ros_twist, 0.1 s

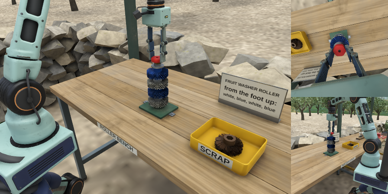R 492 -194 252, 0 0 -100, 15 99 0, 45. Base. Camera -227 -634 523, 72 51 -48, 55 -83 -5

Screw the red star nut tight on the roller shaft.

twist: {linear: {x: 0.000, y: 0.000, z: 0.000}, angular: {x: 0.00, y: 0.00, z: 0.23}}
gripper: {position: 0.057}
cmd_vel: {linear: {x: 0.000, y: 0.000}, angular: {z: 0.00}}
